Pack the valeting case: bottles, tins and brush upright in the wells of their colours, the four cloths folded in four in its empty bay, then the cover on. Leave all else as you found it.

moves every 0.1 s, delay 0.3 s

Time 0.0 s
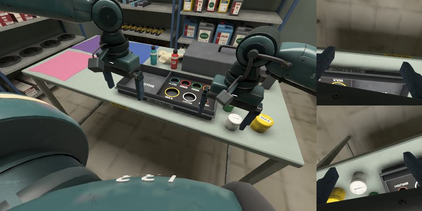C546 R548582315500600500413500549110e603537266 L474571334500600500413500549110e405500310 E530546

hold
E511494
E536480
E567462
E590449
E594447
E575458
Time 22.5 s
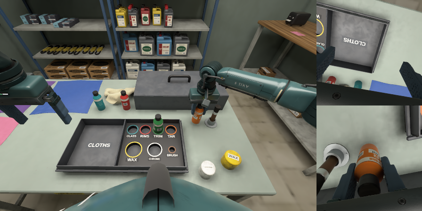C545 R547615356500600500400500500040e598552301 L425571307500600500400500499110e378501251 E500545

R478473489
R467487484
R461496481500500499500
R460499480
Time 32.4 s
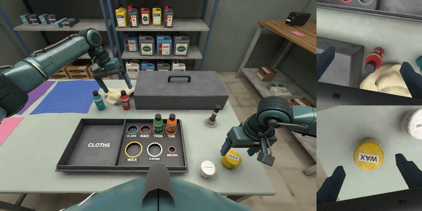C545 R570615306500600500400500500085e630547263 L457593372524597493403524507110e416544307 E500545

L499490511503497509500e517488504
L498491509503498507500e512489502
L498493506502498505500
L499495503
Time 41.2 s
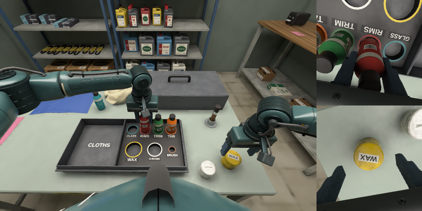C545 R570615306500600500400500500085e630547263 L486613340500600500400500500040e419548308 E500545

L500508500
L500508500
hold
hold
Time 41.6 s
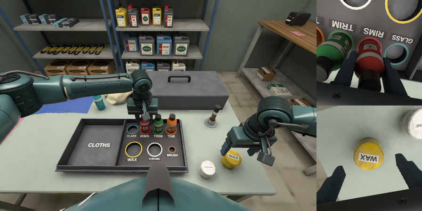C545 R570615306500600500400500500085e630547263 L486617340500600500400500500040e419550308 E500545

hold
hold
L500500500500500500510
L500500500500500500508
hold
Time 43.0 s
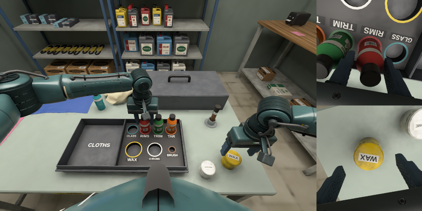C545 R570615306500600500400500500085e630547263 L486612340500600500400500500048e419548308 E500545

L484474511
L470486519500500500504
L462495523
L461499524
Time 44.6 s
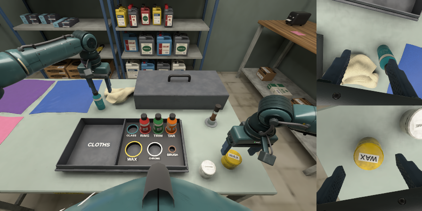C545 R570614306500600500400500500085e630547263 L433596373500600499400500500061e407540303 E500545

L489514507
L496514502
L499509500
hold
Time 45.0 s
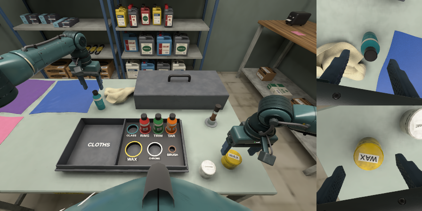C545 R570614306500600500400500500085e630547263 L423600379500600499400500500064e411542305 E500545

hold
hold
L500506500500500500497
L500513500500500500496e502503500
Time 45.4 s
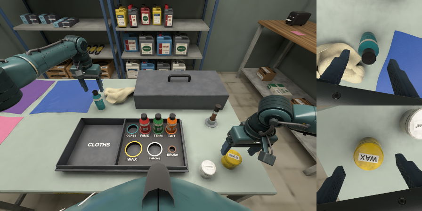C545 R570614306500600500400500500085e630547263 L423603379500600500400500500064e412543305 E500545

L500519500e503505500
L501522500501500500497
L501524500
L500523501
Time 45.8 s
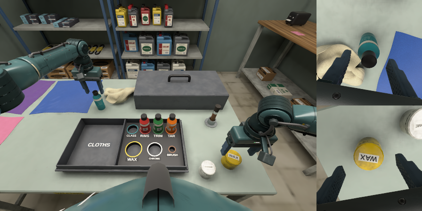C545 R570615306500600500400500500085e630547263 L423608379500600500400500500060e412545305 E500545

L500519501
L500514500
L500507500
hold
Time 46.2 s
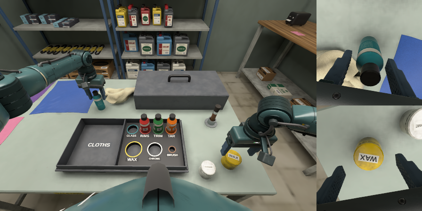C545 R570615306500600500400500500085e630547263 L423618379500600500400500500057e414550306 E500545

hold
L500500500500500500496
hold
hold
L500500500500500500496
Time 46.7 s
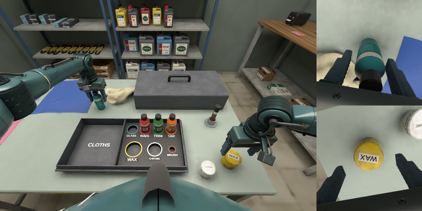C545 R570615306500600500400500500085e630547263 L423619379500600500400500500057e415551306 E500545

hold
L500500500500500500496
hold
L500500500500500500496
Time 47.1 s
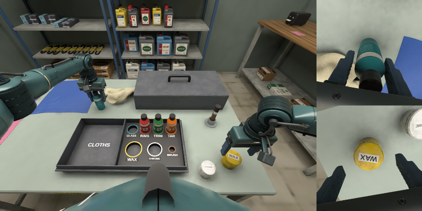C545 R570615306500600500400500500085e630547263 L423619379500600501400500500049e415551306 E500545

hold
L500500500500500500496
hold
hold
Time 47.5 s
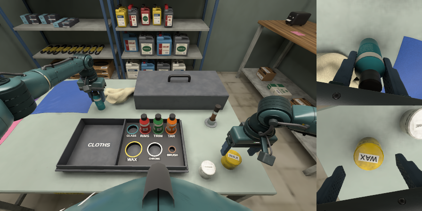C545 R570615306500600500400500500085e630547263 L423619379500600501400500500041e415551306 E500545

hold
L500500500500500500496
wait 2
L500492500
L500483500
L500471501500499500500
L501463499
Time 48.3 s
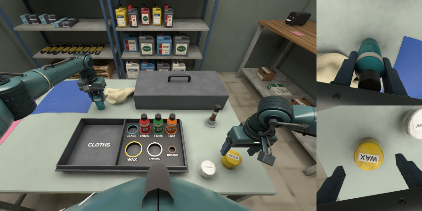C545 R570615306500600500400500500085e630547263 L423619379500600500400500500040e415551306 E500545

L506459495
L513463489e485480495
L523476480e482486492
L532491473e483493492
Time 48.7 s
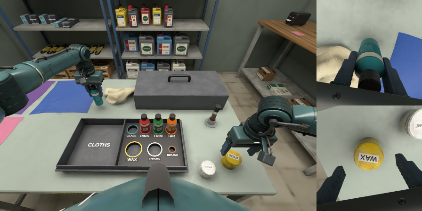C545 R570615306500600500400500500085e630547263 L424606379500600501400500499040e410544305 E500545

L536499469499500499500
L536500469
L536500469
L536500469
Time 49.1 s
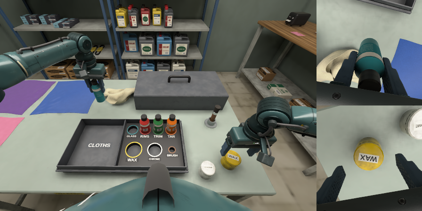C545 R570616306500600500400500500085e630547263 L435598370499600500400499499040e403540301 E500545

L537500469500500499500
L536499469e500498500
L536499469e503497502
L535501470e508499505
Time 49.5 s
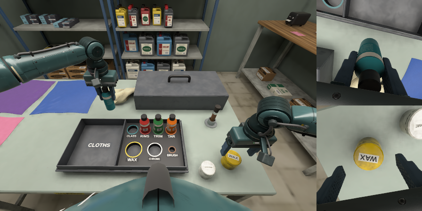C545 R570615306500600500400500500085e630547263 L450598356499600500400499499040e401541300 E500545

L533509476
L528517483
L518521491
L509521496
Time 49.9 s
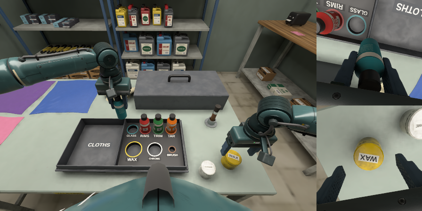C545 R570615306500600500400500500085e630547263 L465599343500600500400500499040e404541301 E500545

L503519499
L500516500
L499508501
L500503500
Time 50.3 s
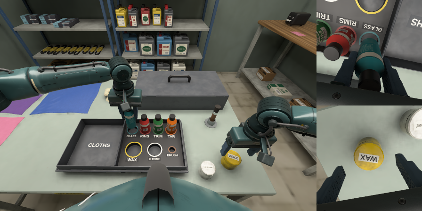C545 R570615306500600500400500500085e630547263 L472608340500600500400500499040e407546303 E500545

hold
hold
L499502500
L499505499
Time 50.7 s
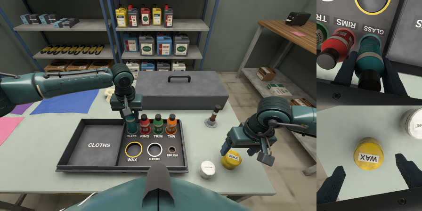C545 R570615306500600500400500500085e630547263 L472611340500600500400500499040e408547303 E500545

L499508499
L500508500
L500508500
L500508500
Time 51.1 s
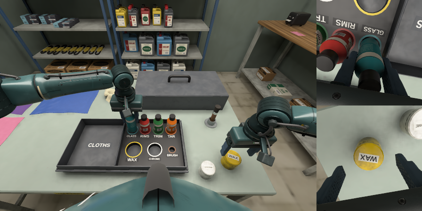C545 R570615306500600500400500500085e630547263 L472613340500600500400500499040e407548303 E500545

L500508500
L500507500
L500504500
hold
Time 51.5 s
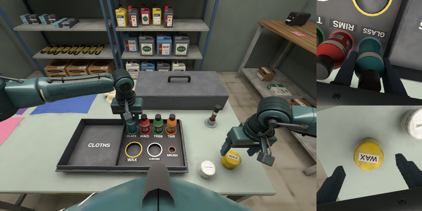C545 R570615306500600500400500500085e630547263 L472616340500600500400500499040e408550303 E500545

hold
L500500499500500500510
L500500500500500500508
hold
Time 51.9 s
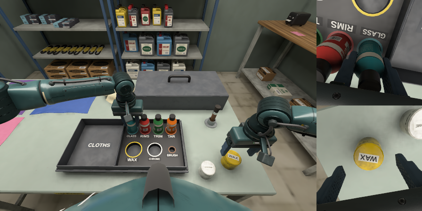C545 R570615306500600500400500500085e630547263 L472618340500600500400500499040e408551302 E500545

hold
hold
hold
hold
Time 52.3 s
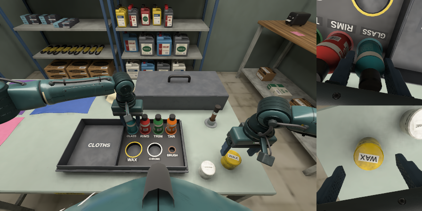C545 R570615306500600500400500500085e630547263 L472618340500600500400500499048e408551302 E500545

R500506500500500500497 L500493500e499492501
R500512500500500500496 L500484500
R500515500500500500496 L500474500500501500500
R500516500 L500469500
R500516499500500500496 L498464500
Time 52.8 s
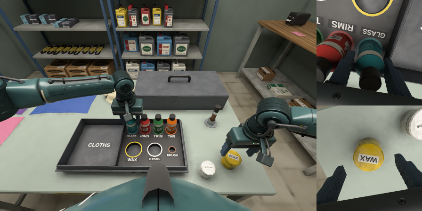C545 R570618305500600500400500500081e630548264 L472614340500600500400500499048e408548303 E500545

R500516499 L495463500
R500515500500500500497 L481471499
R500512500 L465481498
R500507499 L456489497
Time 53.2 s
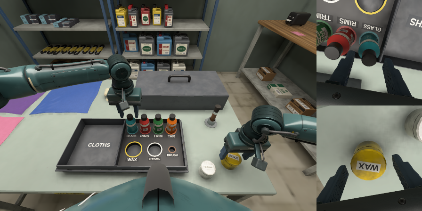C545 R570625305500600500400500500075e629550264 L471600340500600500400500500048e406541302 E500545

R500502499 L454494496e468495476
L453497496e470496474
L453497497e472498474
L453497497e475498473
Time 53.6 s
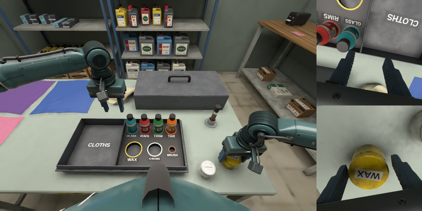C545 R570628305500600500400500500072e629551265 L454594338500600500400500500048e393539294 E500545

L453496496
L453496496
L453497497
L453497497
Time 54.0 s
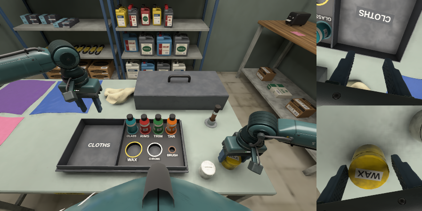C545 R570628305500600500400500500072e629551265 L433593337500600500400500500048e382538282 E500545

L453497496
L453497496
L454497497
L459497497
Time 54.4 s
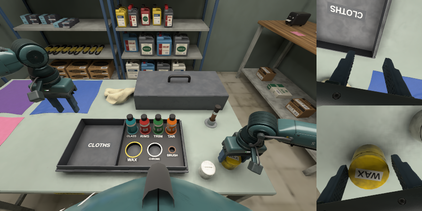C545 R570628305500600500400500500072e629551265 L413591335501600500400501500048e375538270 E500545

L465497497
L475498498
L486499499
L494499500
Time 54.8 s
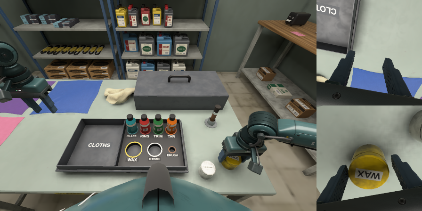C545 R570628305500600500400500500072e629551265 L395590333501600500400501500048e371538262 E500545

hold
hold
hold
hold
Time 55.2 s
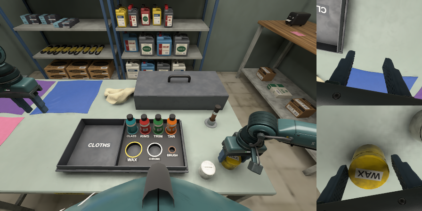C545 R570628305500600500400500500072e629551265 L391589333501600501400501500048e371538261 E500545

R500500500500500500496
hold
R500500500500500500496
hold
R500500500500500500496
hold
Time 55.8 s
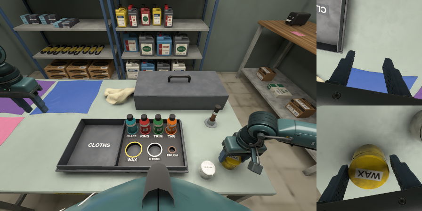C545 R570628305500600500400500500064e629551265 L391589333500600501400500500048e371538261 E500545

R500500500500500500496
hold
R500500500500500500496
hold
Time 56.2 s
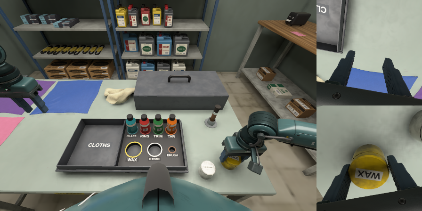C545 R570628305500600500400500500058e629551265 L391589333500600501400500500048e371538261 E500545

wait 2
R500492500
R500483500
R500471500
R499462500
R493458501
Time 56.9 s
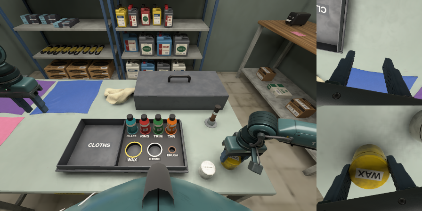C545 R570626305500600500400500500058e629550264 L391589333500600501400500500048e371538261 E500545

R483462502
R469476504 L500501500499500500500
R458490506
R452498506e472508546
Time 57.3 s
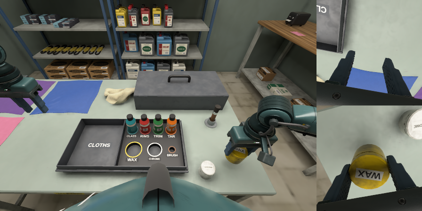C545 R568610306500600500400500500058e629546266 L391589333500600501400500500048e371538261 E500545

R452500506e469506544 L499500500e500496499
R452500505e466506541
R452499506 L500499500
R452500506
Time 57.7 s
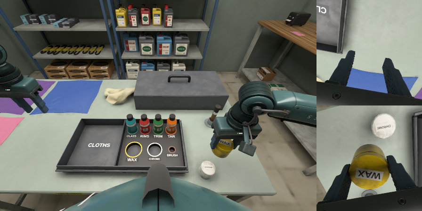C545 R549605308500600500400500500058e618549284 L391589333500600500400500500048e371538261 E500545

R453500506
R453500505
R452499505
R452499506
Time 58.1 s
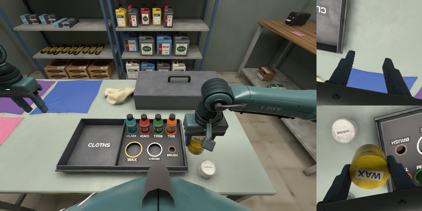C545 R529606310500600499400500500058e600552299 L391589333500600500400500500048e371537261 E500545

R452499506
R452500506
R453500505
R453499505
